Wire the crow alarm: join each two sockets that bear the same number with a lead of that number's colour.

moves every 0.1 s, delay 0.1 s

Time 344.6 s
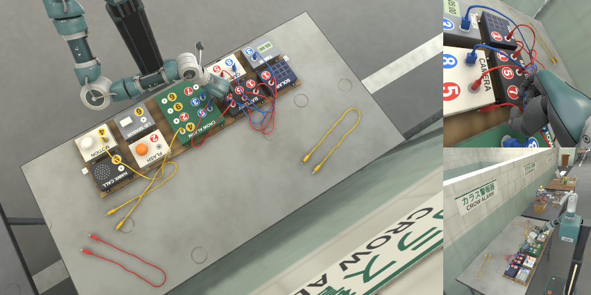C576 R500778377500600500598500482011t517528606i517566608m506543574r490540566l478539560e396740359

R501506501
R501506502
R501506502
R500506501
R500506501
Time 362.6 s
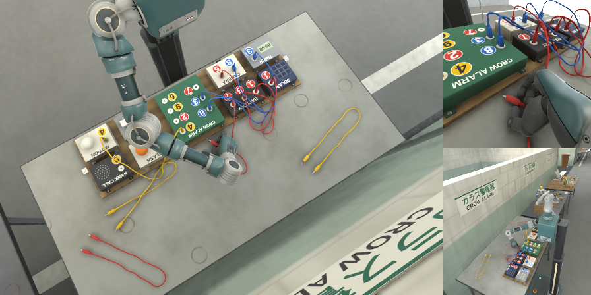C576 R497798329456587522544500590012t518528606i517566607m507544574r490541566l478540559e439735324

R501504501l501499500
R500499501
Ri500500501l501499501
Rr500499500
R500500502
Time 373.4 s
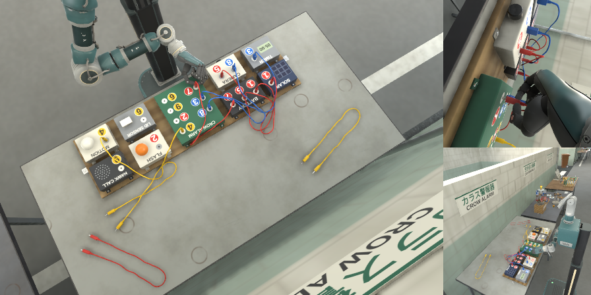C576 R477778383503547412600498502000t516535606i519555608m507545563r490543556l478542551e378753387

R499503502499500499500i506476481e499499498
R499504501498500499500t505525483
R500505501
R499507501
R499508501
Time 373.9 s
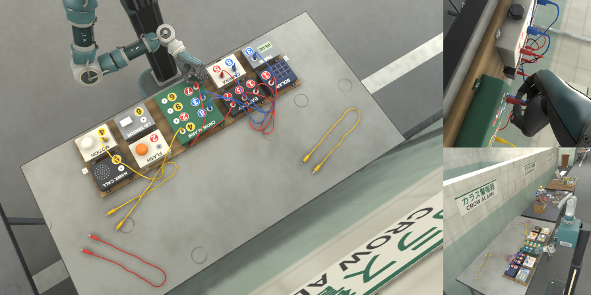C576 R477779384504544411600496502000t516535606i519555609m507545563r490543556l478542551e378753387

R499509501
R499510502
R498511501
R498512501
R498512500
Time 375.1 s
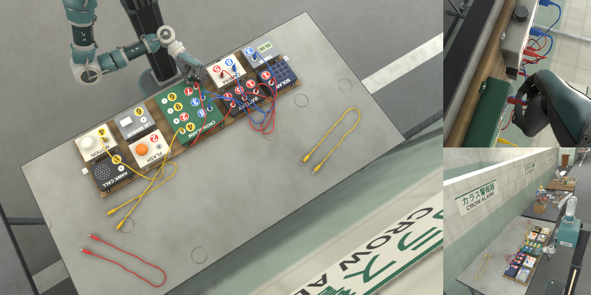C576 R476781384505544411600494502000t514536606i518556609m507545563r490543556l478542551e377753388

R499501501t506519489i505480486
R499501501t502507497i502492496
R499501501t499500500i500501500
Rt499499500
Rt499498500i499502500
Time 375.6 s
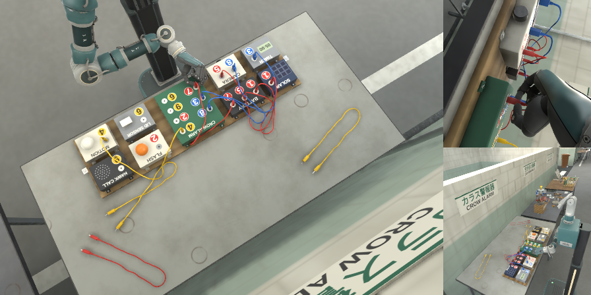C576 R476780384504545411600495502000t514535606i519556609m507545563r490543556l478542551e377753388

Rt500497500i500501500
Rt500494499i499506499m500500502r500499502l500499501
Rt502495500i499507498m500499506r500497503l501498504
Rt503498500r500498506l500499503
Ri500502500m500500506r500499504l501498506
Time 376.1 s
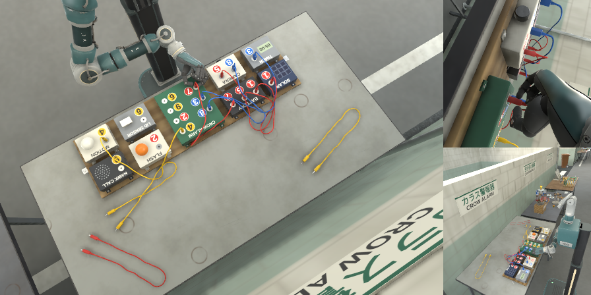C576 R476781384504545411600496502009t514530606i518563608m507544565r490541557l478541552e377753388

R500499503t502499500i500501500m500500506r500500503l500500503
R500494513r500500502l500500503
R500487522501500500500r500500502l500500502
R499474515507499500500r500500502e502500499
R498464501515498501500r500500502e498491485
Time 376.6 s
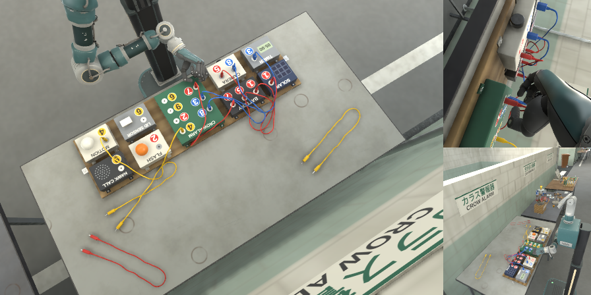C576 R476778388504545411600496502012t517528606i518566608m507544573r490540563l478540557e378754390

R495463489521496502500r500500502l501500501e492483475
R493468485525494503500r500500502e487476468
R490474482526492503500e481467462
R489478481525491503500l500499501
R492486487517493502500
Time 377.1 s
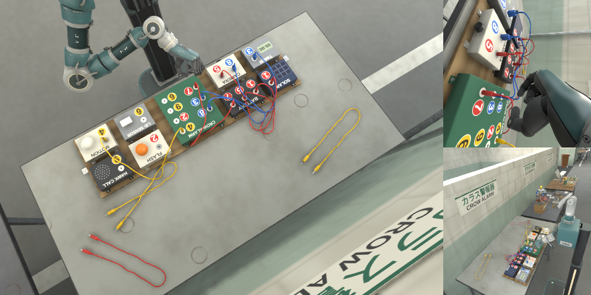C576 R473762384509575435599498511012t517528606i517566608m507544574r490540566l479540559e373744377

hold
R500500502
hold
hold
hold
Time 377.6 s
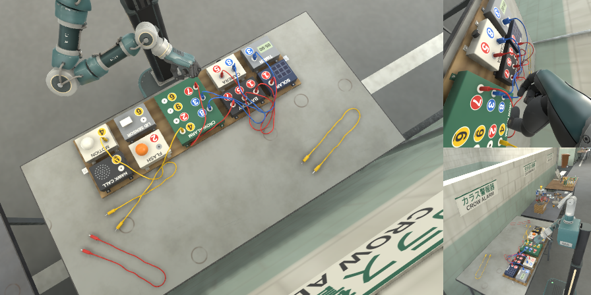C576 R471759381511584447599497517012t517528606i517566608m507544574r490540566l479539560e368736370

hold
R500501501
hold
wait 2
R501498502
R501493502e499493500
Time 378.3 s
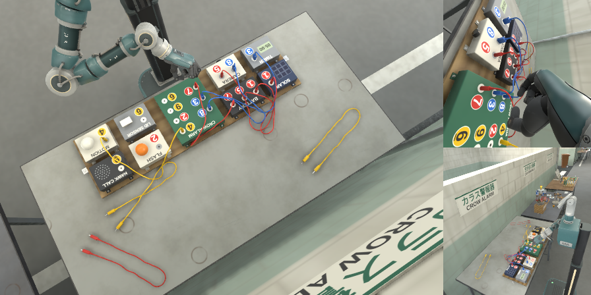C576 R471759381511584447599498517012t517528606i517566608m507544574r490540566l479539560e368736370

R500485501e498484500
R500478501e499478499
R500475502e501478498
R501477502e500479499
R501479501e499479500
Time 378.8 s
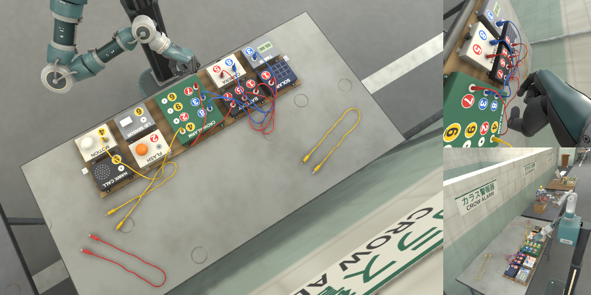C576 R471749381511584447599497517012t517528606i517566608m507544574r490540566l479539560e369729369

R500480501e498479500
R500482502e498480500
R500484502e497480501
R501490502e496483503
Re497492502
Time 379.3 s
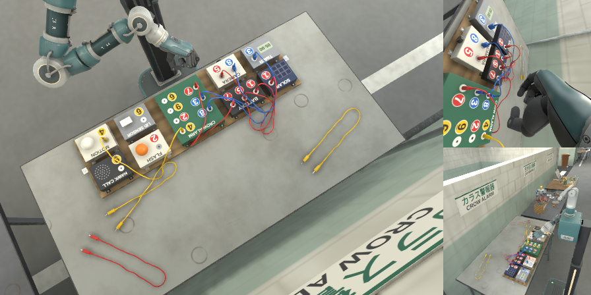C576 R471740381511584447599497517012t517528606i517566608m507544574r490540566l479539560e369718370

hold
R500500501
hold
hold
B502498500
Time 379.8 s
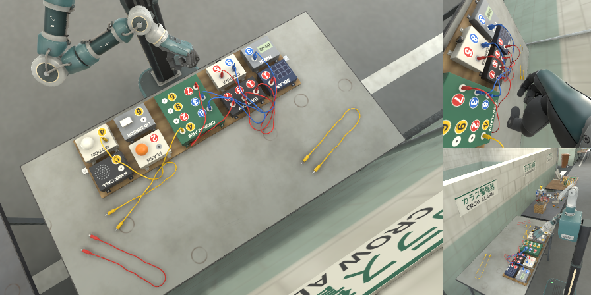C576 R471740381511584447599498517012t517528606i517566608m507544574r490540566l479539560e368716370

B505493500
B511485500
B517478500
B523471500
B527465500
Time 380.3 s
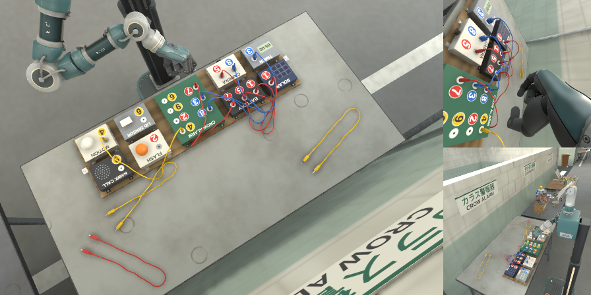C576 R467739373511584447599498517012t517528606i517566608m507544574r490540566l479539560e365716364

B531459500
B534455500
B537452500
B539450499
B540448499
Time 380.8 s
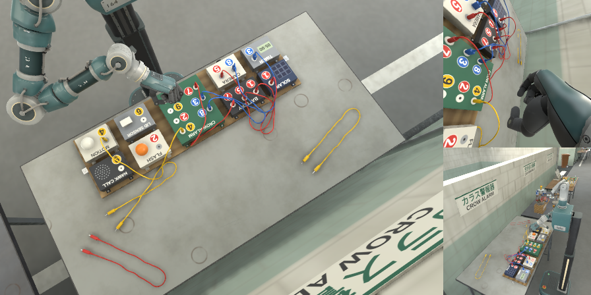C576 R457740345511584447599497517012t517528606i517566608m507544574r490540566l479539560e355716338

B540448500
B539449500
B538451500
B536453500
B533457500
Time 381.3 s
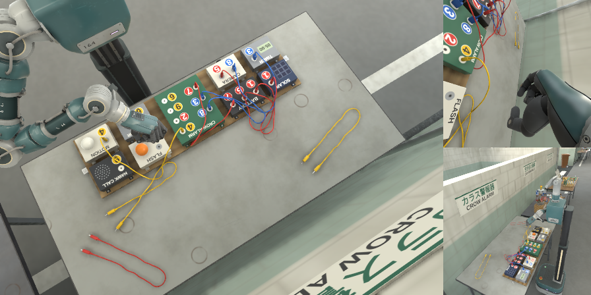C576 R444740313511584447599497517012t517528606i517566608m507544574r490540566l479539560e343716305

B529462500
B525467500
B521473500
B515480500
B510488500
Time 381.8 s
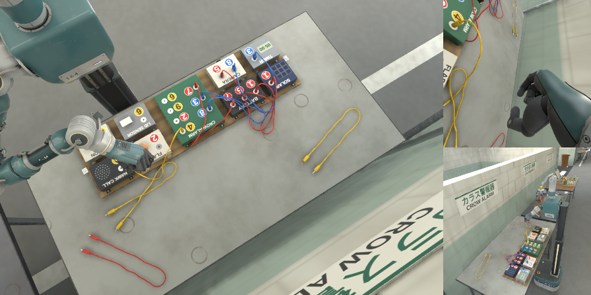C576 R436740291511584447599497517012t517528606i517566608m507544574r490540566l479539560e335717282

B504495500
hold
hold
hold
hold
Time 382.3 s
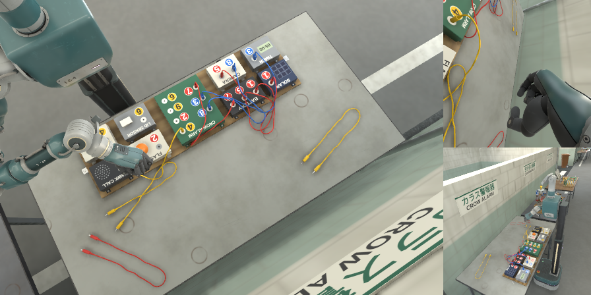C576 R436739290511584447599498517012t517528606i517566608m507544574r490540566l479539560e333717279

hold
hold
hold
hold
R493497490509495502500
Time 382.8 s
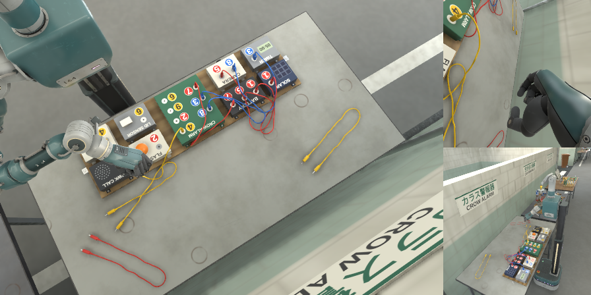C576 R435740289511584447599498516012t517528606i517566608m507544574r490540566l479539560e333716278

R486495478517489505500
R482495471521487506500
R482498471521486506500
R483502471520484507500
R483507471519482509500
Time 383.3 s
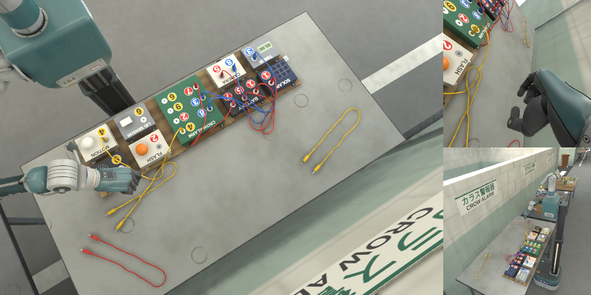C576 R427739277510597477593499537012t517528606i517566608m507544574r490540566l479539560e321697270

R484511472518480509500
R485515475516478510500
R486518478514476510500
R486520480512475511500
R487522482510475511500
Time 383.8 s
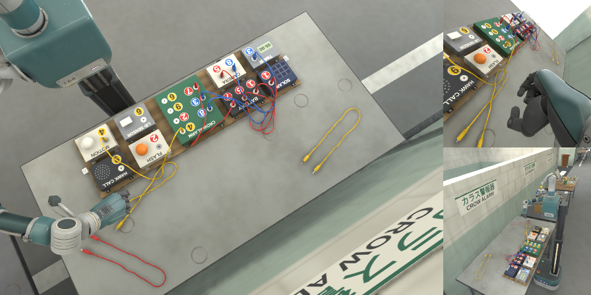C576 R419747264494600507571499570012t517528606i517566608m507544574r490540566l479539560e327693265

R489524484508474511500
R490525487506473511500
R491525488504473510500
R492526490502472510500
R493526492501472509500
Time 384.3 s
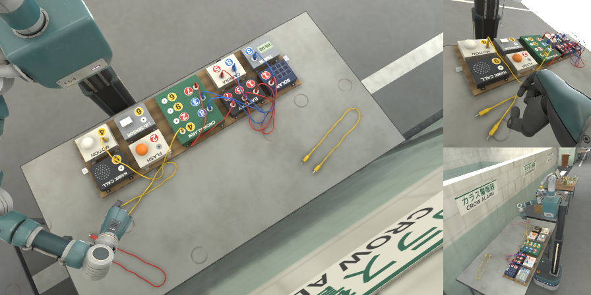C576 R412761255471595511531498595012t517528606i517566608m507544574r490540566l479539560e349698260

R494526493500472508500
R495526494499471507500e537501499
R495525495498471507500e535497499
R496524496498471506500e530500502
R496524497498471504500e524506505
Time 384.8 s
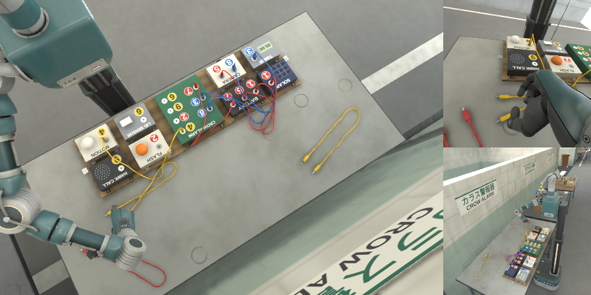C576 R409775250457590491478500598012t517528606i517566608m507544574r490540566l479539560e369700259

R496524499498471503500e519507506
R497524499498471503500
R498523500498471503500
R498522500498474502500
R498520501499481501500
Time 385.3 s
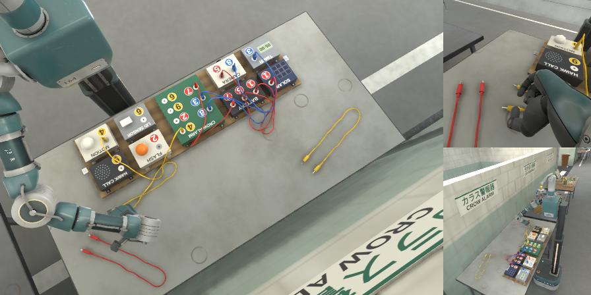C576 R407788248464587466432500573012t517528606i517566608m507544574r490540566l479539560e378703262

R499515501500488500500
R500508501
hold
hold
hold
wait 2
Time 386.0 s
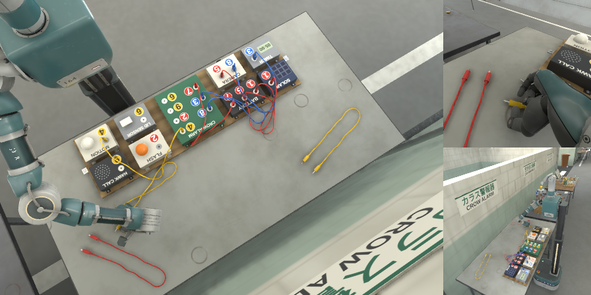C576 R407793248469587461422500562012t517528606i517566608m507544574r490540566l479539560e380705264

R500498502
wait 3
R501500502
R500502503499498500500
R500503505
R499504505499498501500
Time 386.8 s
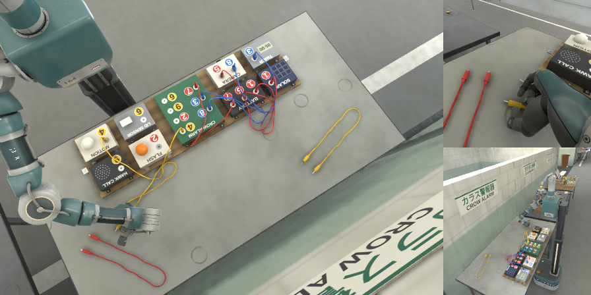C576 R407793248470587460421500561012t517528606i517566608m507544574r490540566l479539560e380706264

R500504504500498501500
R500505502
R500504501
R500504502
R500504502
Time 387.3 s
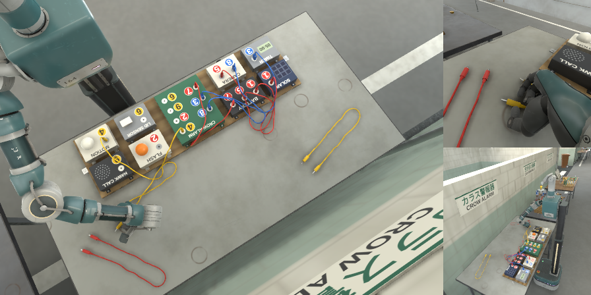C576 R407796249470586460419500559012t517528606i517566608m507544574r490540566l479539560e381707266

R500504501
R500504501
R500504501
R500504501
R501504501
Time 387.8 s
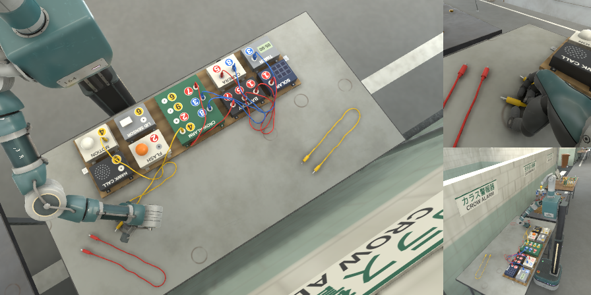C576 R407798249470586460419499559012t517528606i517566608m507544574r490540566l479539560e382708267

R500499501t500500501
R500499501m500500501
hold
hold
hold
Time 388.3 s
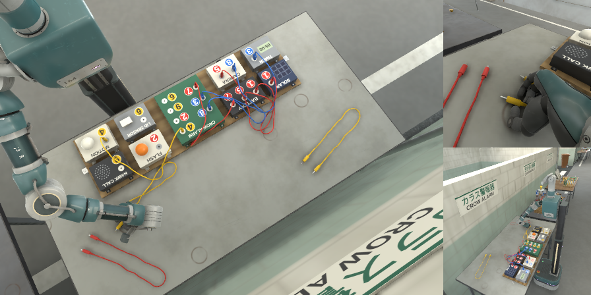C576 R407799249470586460419500559011t518529606i518566608m507544574r490540566l479539560e382709267

hold
Rt500502500i500498500
R501500502t500505500i501495500
hold
Ri501495500
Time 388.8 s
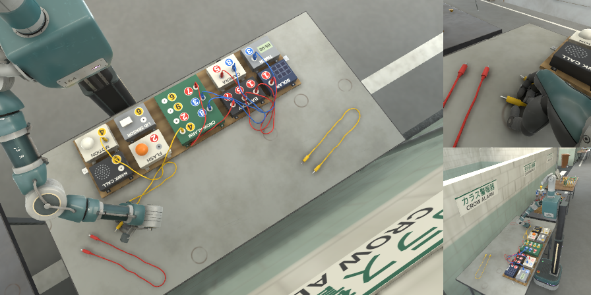C576 R407799249470586460419500559009t518530606i518564608m507544574r490540566l479539560e382709267

Ri500495500
Ri500495500
Rt499502500i500495500
Rt500500499i501498499
Rt501508496i502492495m500500498r500500498l500501498
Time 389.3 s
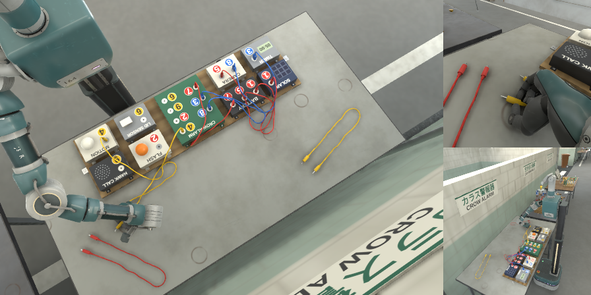C576 R407799249470586460419500559002t518533606i518557608m507544574r490540566l479539560e382709267

Rt501514492i503486491m500500497r500500497l501500497
R500499501t501511495i502490494
Rt501507497i501493497m500500497r500500497l501501497
Rm500500497r500500497l501500497
R500497501t501507497m500500497
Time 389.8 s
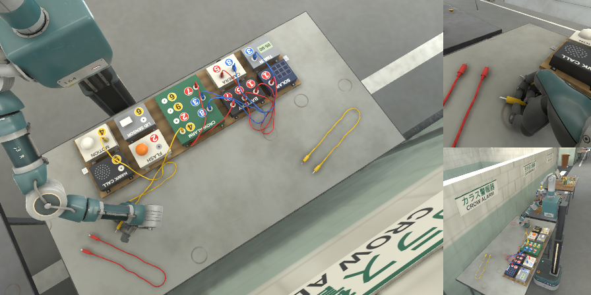C576 R407799249470586460419500559000t518535606i521556607m507544571r490540563l479539557e382709267

R500494501m500500497r500500497l500500498
R500487501
R500480502500501500500m500500497r500501497l500500498
R501474503500508499500
R501472504501517499500m500500497l500501498
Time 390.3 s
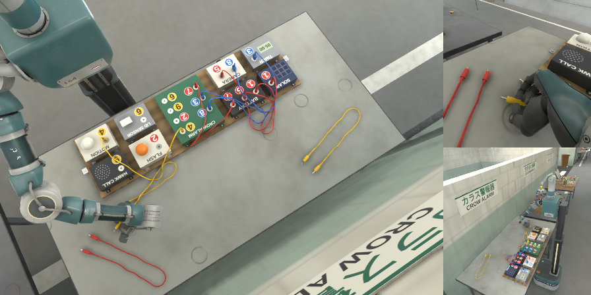C576 R407794249470586460420500560000t518535606i519556608m507544567r491540559l479540553e379706265

R501471505502523498500t501508496i501492496m500500497r499501499e489488491
R501472507503526497500t501510495i501490494m500501498e488483489
R501472509503527495500t501511494i502489493r499501499l500501499e482483489
R501472512503527494500t501513493i502488492m500501499r500501499
R500473514503527492500t501514492i503486491l500501499
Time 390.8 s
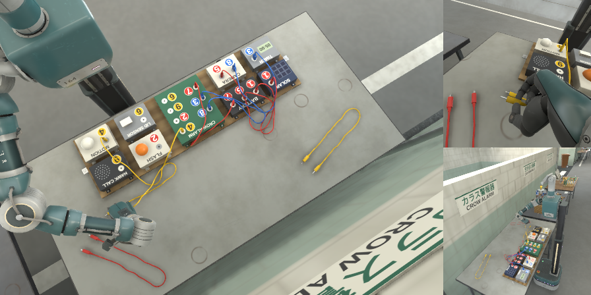C576 R407779253462590477450500586000t518535606i519556608m507545563r490541557l478541552e372699259

R500474517503526490500t502516491i503485490r500502499
R500475520502525488500
R500476523502525487500
R500478526501524485500
R500481529499522484500
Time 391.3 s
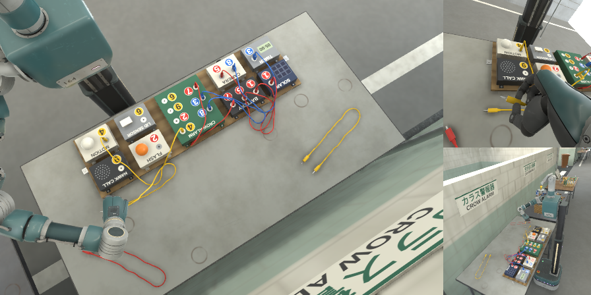C576 R407765262474597498495501600000t517535606i519556608m507545562r490543556l478542551e350695258

R499484531497521482500
R499488533496520481500
R499493534494518480500
R500497535492516479500
R500501535490514478500
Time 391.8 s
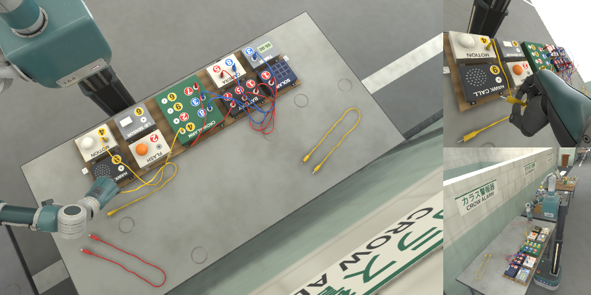C576 R408757278506600497533501594000t517535606i519556608m507545562r490543556l478542551e322690266

R499506534489512477500
R499512532487511477500
R499516529486509477500
R500516523487506480500
R500516517489504484500
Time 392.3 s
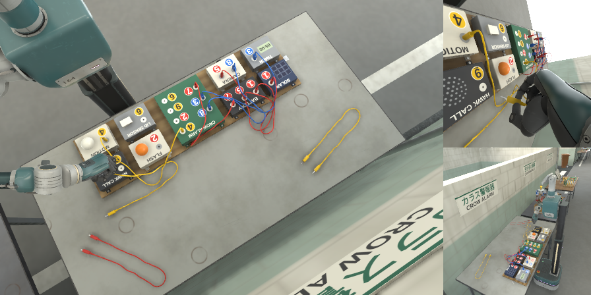C576 R408760293541587472555501584000t517535606i519555608m507545562r490543556l478542551e303685280

R501515514490504486500t502512494i502488493
R501516513490503486500t501508496i501492496m500500499r500500499
R500516511490502486500t501507496i501493496
R499517509489501486500
R499518507490502488500m500500501r499500500
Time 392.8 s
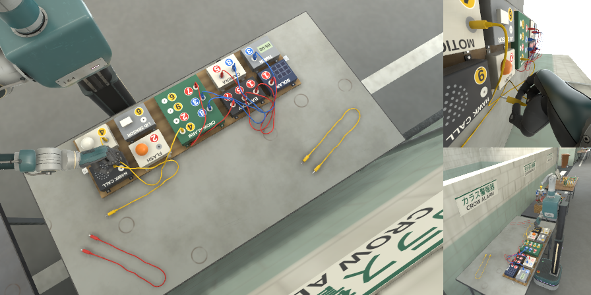C576 R409768299560566455561499580001t517535606i519556608m507545562r490543555l478542551e297693292

R499519505492502491500t501507497
R500515503494501494500
R500508502
hold
hold
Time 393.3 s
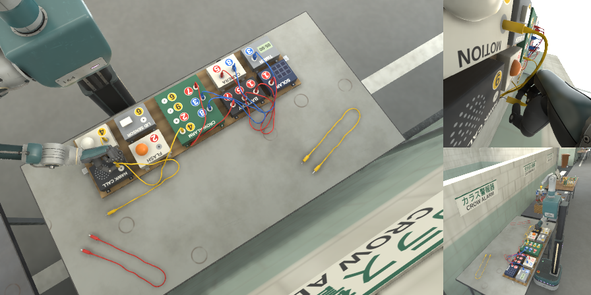C576 R409775300568549446562500578001t517535606i519556608m507545563r489543555l478542550e295701305

hold
hold
R501500500
R502501499
hold
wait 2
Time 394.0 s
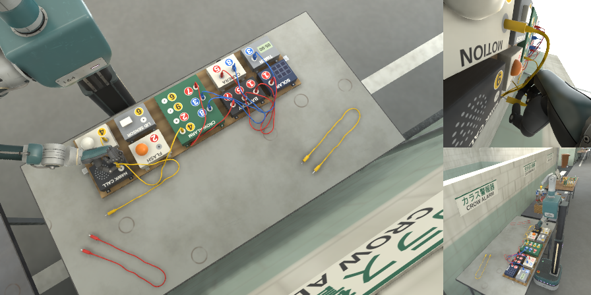C576 R409775300568550446562500578001t517535606i519556608m507545563r489543555l478542551e296702304

R502502500499500498500
R503503499499500496500
R503502500499500497500
hold
hold
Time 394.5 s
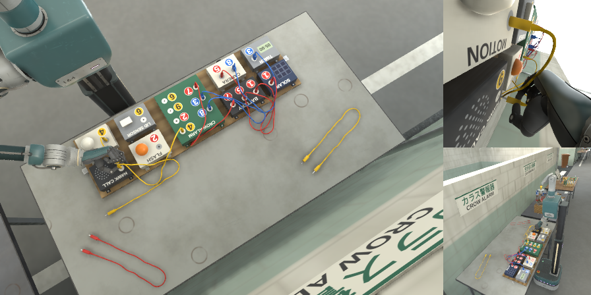C576 R410776300570547445562499578001t517535606i519556608m507545563r489543555l478542550e296703305

hold
R500501500
R500502499
R501504499
R501505501
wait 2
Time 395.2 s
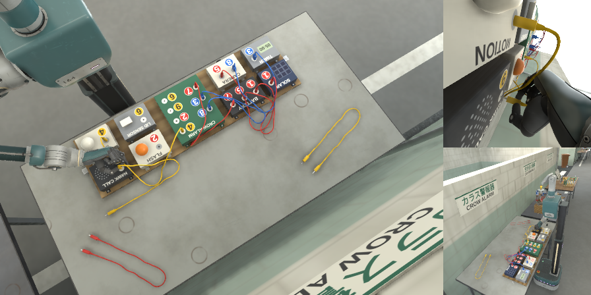C576 R410778299570547445562499578001t517535606i519556608m507545563r489543555l478542550e297704305

hold
hold
hold
R500501501t501509495i502492495
R499501501t501511494i502490494
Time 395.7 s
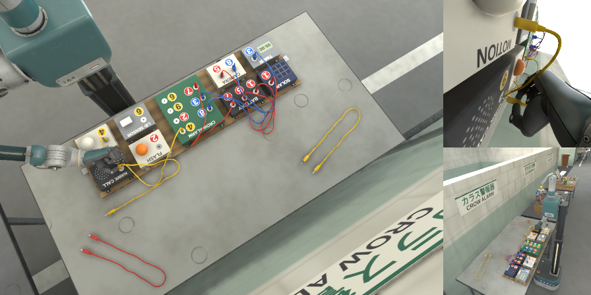C576 R410778299570547445562499578001t517535606i519556608m507545563r489543555l478542551e297704305

R499501501i502489494
R499502501t501513493i502487492
R499503501t502512494i503488493
R499505501t502515492i503486491
R500506501t503517491i504484490
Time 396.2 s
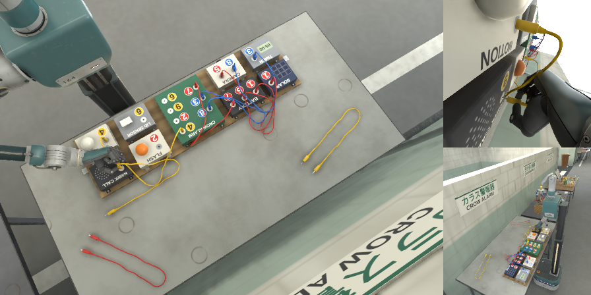C576 R409778300570546445562499578000t516535606i519556608m507545563r489543555l478542550e297704305

R500506500t503519489i504482488
R500506500t504521487i505480486
R499508500t504523485i505478483
R499509500t505524484i505477482
R499510500t506524484
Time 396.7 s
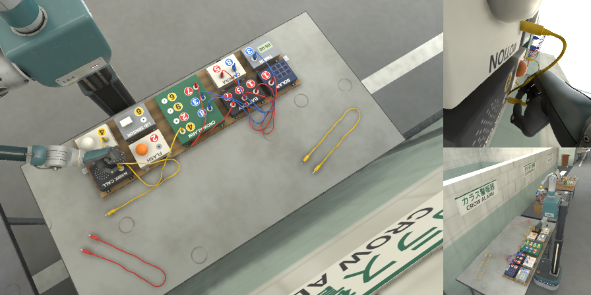C576 R409780300570546445562498578000t515536605i519556608m507545563r489543555l478542551e297705305

R500509500
R499510500
R499510500
hold
hold
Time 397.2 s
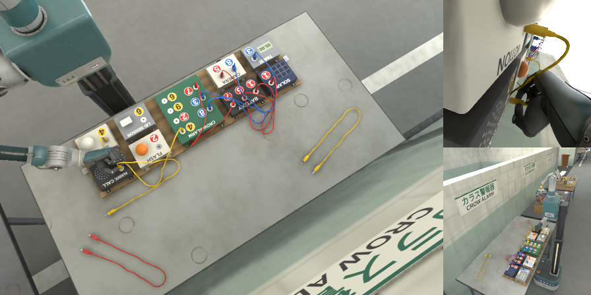C576 R409781300570546445562498578000t513536605i519556608m507545563r489543555l478542551e298705305

R499505500501500502500
R499502500501500501500
R499503499501500500500
R499505499501501499500
R499506500501501499500
R499507500501500500500
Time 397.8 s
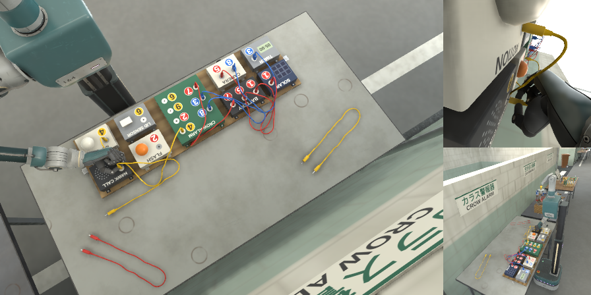C576 R409781300571546446562496578000t513536605i519556608m507545563r489543555l478542551e298705304

R499508499502500500500
R499509499502500500500
R499510499501500500500
R498511499501500500500
R498511500
